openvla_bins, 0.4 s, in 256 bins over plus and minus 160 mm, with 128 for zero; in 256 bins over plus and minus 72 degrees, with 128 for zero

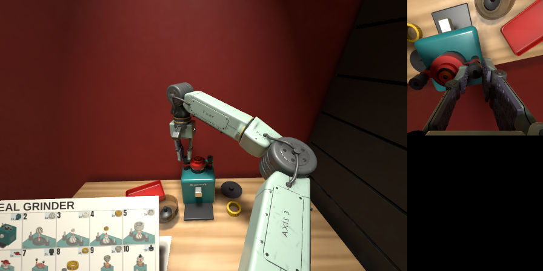R -76 80 601, 0 88 47, -98 -9 17, 23. Base. Camera 577, 0 -88 -47

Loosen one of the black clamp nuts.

128 128 128 128 112 119 80 128 128 128
